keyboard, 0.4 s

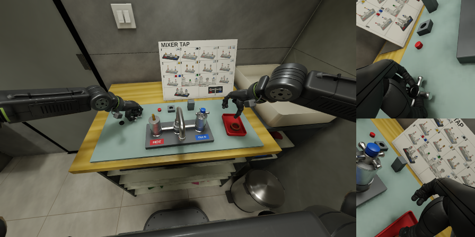R 210 333 341, 0 100 0, -39 0 92, 49, tips 12 8 105, 20 70 106, 6 70 105, -8 34 56, -18 33 50. L -205 432 396, 1 100 0, -61 1 -79, 9, tips 14 -24 91, 15 -53 92, 5 -38 53, -8 -34 48, -18 -34 44. Base. Head -6 48. Camera 445, 0 74 67, 100 0 0

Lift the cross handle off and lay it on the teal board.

R> x1 L> thumb -2 16 7 index -3 -16 9
